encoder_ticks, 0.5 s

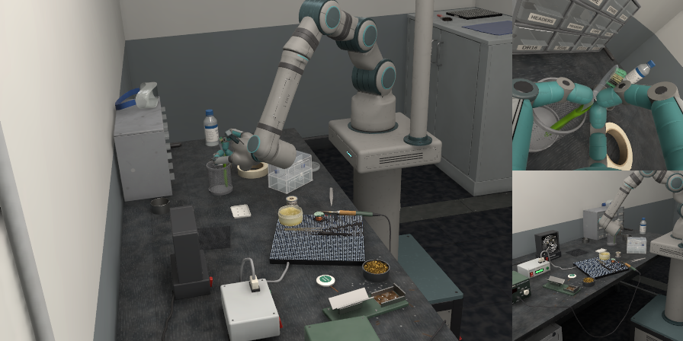R joints -31 32 20 97 96 -80 47, 553 11 136, 52 -83 -21, -82 -55 18, 7, tips 0 -17 161, 8 5 160, -12 7 161. Camera 735 1834 849, -14 -91 -40, -98 18 -6
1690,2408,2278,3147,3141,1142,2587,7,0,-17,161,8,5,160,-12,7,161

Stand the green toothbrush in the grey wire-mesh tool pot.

1690,2408,2278,3147,3141,1142,2587,29,0,-30,160,23,14,160,-23,13,160
